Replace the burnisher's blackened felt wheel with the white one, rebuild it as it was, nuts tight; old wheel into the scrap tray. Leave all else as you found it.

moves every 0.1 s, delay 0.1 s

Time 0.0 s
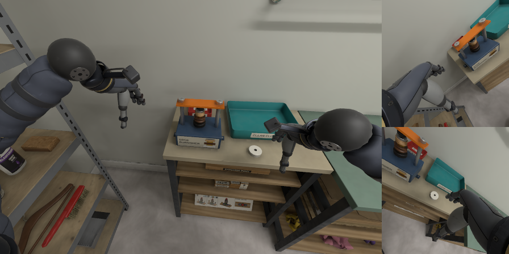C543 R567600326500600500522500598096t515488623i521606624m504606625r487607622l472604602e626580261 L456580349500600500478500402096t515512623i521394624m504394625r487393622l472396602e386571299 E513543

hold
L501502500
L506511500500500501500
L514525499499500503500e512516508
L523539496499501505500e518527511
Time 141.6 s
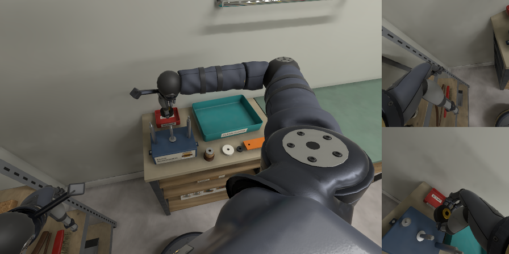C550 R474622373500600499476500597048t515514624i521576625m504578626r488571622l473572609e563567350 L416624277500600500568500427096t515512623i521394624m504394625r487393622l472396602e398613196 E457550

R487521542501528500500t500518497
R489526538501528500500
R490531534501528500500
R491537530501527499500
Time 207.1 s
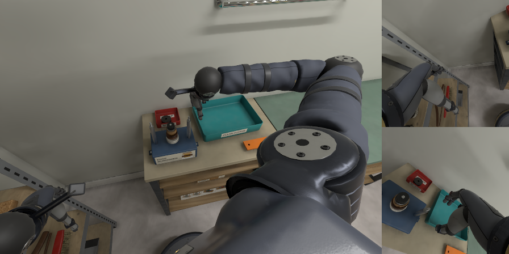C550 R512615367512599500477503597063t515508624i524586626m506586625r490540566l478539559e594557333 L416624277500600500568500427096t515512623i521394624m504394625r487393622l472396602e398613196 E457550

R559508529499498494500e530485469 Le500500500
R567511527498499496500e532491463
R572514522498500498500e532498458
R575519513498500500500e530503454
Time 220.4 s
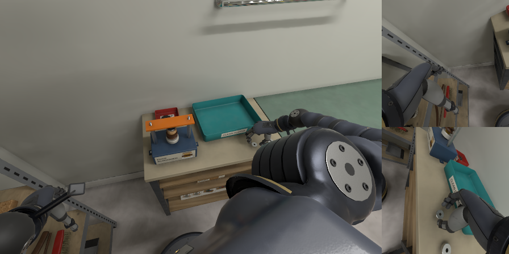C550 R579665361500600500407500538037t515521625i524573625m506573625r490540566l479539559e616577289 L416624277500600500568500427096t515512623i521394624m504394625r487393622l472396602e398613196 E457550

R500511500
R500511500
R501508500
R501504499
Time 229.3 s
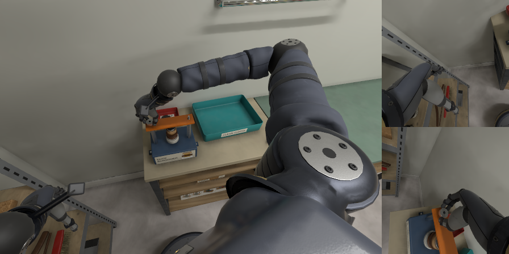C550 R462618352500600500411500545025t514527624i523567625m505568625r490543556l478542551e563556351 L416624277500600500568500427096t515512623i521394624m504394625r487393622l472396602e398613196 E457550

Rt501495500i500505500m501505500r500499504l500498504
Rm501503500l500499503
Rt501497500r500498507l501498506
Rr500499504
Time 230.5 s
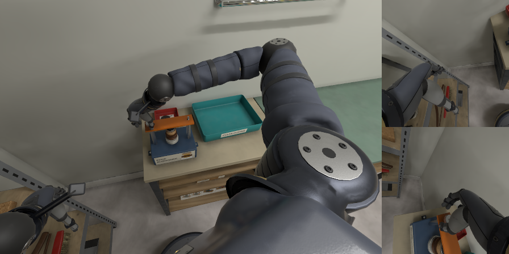C550 R461619345500600501411500545036t514520624i523572625m506572625r490541565l479539559e561557351 L416624277500600500568500427096t515512623i521394624m504394625r487393622l472396602e399613196 E457550

R533501545t502502500 L501499500
R506503555t499500500m498495499
R479505537m498491499e475498509
R462502490m499498500e460497513 L501500503
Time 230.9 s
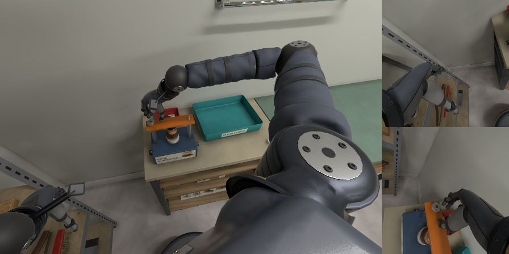C551 R464619360499600500411499545035t516522624i524573625m507572625r490541566l479539559e567557349 L416624277500600500568500427096t515512623i521394624m504394625r487393622l472396602e398613195 E457550

R466499452e464501509 Le500503504
R496497447m500501500e494502502 L497500495
R524496462t519509501 Le500497497
R539500510t506506500
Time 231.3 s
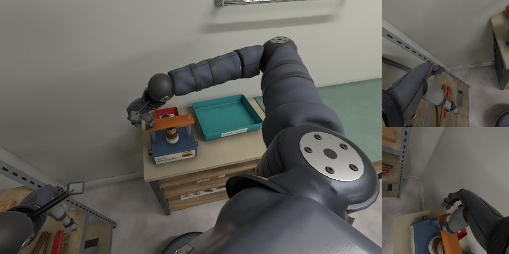C550 R461618345500600501411500545036t514520624i524572625m506572625r490541566l479539559e561556352 L416624277500600500568500427096t515512623i521394624m504394625r487393622l472396602e399613197 E457550

R534501546t501501500
R506503554t499500500
R478505536m499490498
R461501490m500498500 L501500502
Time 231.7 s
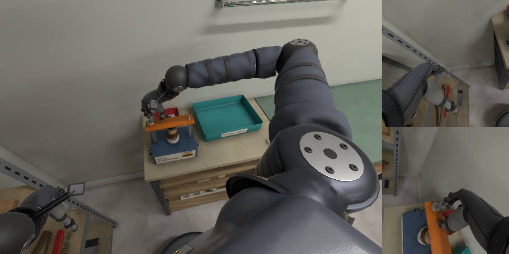C551 R464619360500600500411499545036t516522624i524573625m506573625r490541566l479539559e567556349 L416624277500600500568500427096t515512623i521394624m504394625r487393622l472396602e398613195 E457550

R466499452
R497498448m500501500e494500502
R525497463t520510502
R538499510t506506500 L499499497
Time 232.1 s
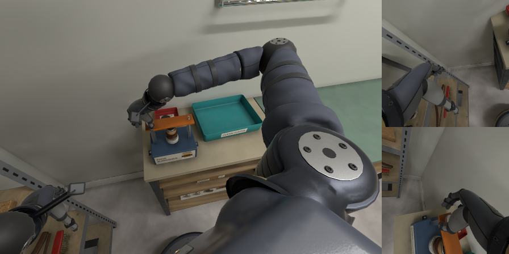C550 R461618345500600501411500545036t515520624i524572625m506572625r490541566l479539559e561556352 L416624277500600500568500427096t515512623i521394624m504394625r487393622l472396602e399613197 E457550

R533501546t501501500 L501499500
R506502555m498494499 L502500503
R478504536m498490498
R462501490t499500500m500498500e460499512 L501500502
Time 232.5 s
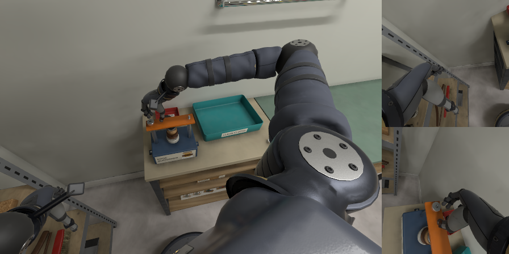C551 R462619360500600500411500545035t516522624i524572625m506572625r490541566l479539559e563556350 L416623277500600500568500427096t515512623i521394624m504394625r488393622l472396602e397613195 E457550

R466499453e463500509
R496498448e493500502
R524497462t519510502
R539499510t506506500 L499499498
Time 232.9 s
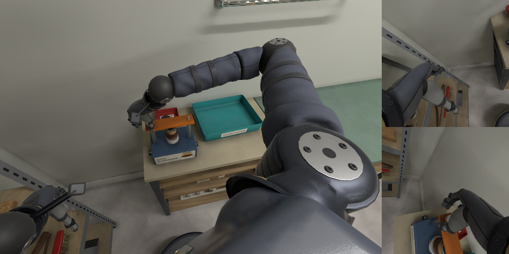C550 R459619345500600500411500545037t513519625i524572625m507572625r490541566l479539559e557556353 L416624277500600500568500427096t515512623i521394624m504394625r487393622l472396602e399613196 E457550

R533501547t501501500
R506502556 L502500503
R478504536m497490498
R462501490m499498499e460500512
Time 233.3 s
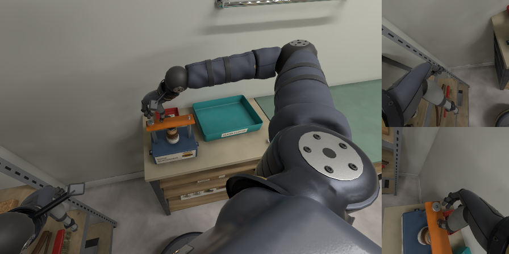C550 R464619360500600500411500545036t516522625i524573625m507573626r490541566l479539559e567556349 L416624277500600500568500427096t515512623i521394624m504394625r487393622l472396602e398613195 E457550

R466499453e463500509
R496498448e493500502
R525497463t519510501
R539499511t506506499m500501500 L500499498
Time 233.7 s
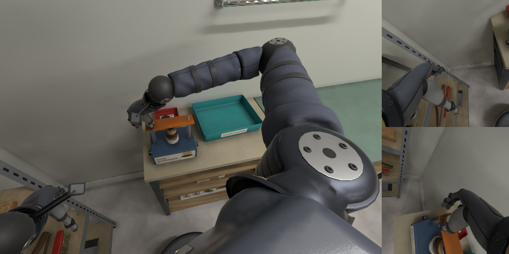C550 R461619345500600501411500545036t515520625i524572625m506571625r490541566l479539559e561556352 L416624277500600500568500427096t515512623i521394624m504394625r487393622l472396602e399613196 E457550

R533501547t501502500
R506503556t499500500m498495499
R478504535m499491499
R462501490m500498500e460499512 L501500502
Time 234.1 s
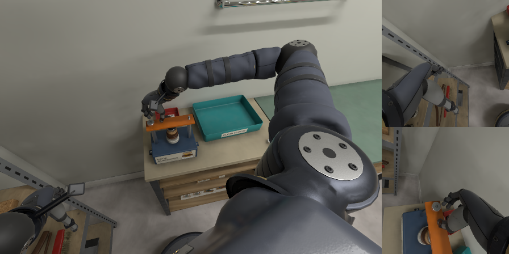C551 R462620360500600500411500545035t516522624i524572625m506572625r490541566l479539559e563556350 L416624276500600500568500427096t515512623i521394624m504394625r488393622l472396602e397613195 E457550

R466499453e464500509
R496498448e492500502 L498500496
R525497462t519510502
R539499510t506506500
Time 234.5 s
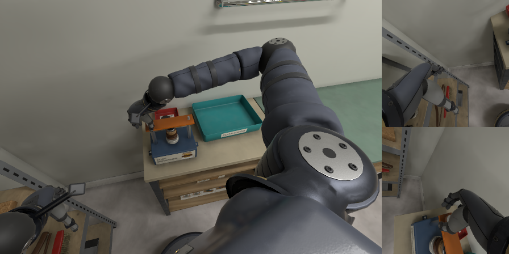C550 R459620345500600500411500545037t513519624i524572625m506572625r490541566l479539559e557556353 L416624277500600500568500427096t515512623i521394624m504394625r487393622l472396602e399613196 E457550

R533501547t501501500
R506502556t499500500m498495499
R478504537m498490498
R462501490m500498500e460500512 L501500503
